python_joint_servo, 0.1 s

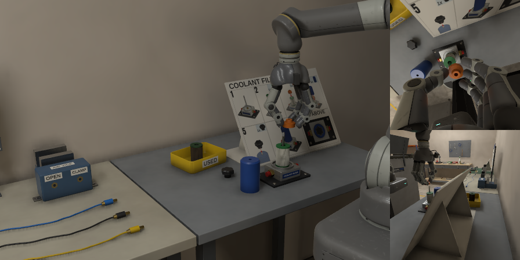R joints 86 44 90 103 -76 98 105, 507 -211 189, 0 -3 -100, -52 -85 2, 32, tips 0 -26 176, 30 21 177, 0 29 179, -30 22 177. Torso joints 717. Camera -318 885 607, 72 -62 -31, -66 -75 -3
arm.servo_j([1.498, 0.772, 1.572, 1.793, -1.330, 1.708, 1.828])
arm.gripper.move(0.032)
arm.move_thumb(0.000, -0.026, 0.176)
arm.move_index(0.030, 0.021, 0.177)
arm.move_middle(0.000, 0.029, 0.179)
arm.move_ring(-0.030, 0.022, 0.177)
torso.move(0.717)

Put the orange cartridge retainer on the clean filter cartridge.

arm.servo_j([1.464, 0.783, 1.573, 1.804, -1.344, 1.711, 1.749])
arm.gripper.move(0.017)
arm.move_thumb(0.000, -0.021, 0.174)
arm.move_index(0.030, 0.022, 0.177)
arm.move_middle(0.000, 0.021, 0.177)
torso.move(0.716)
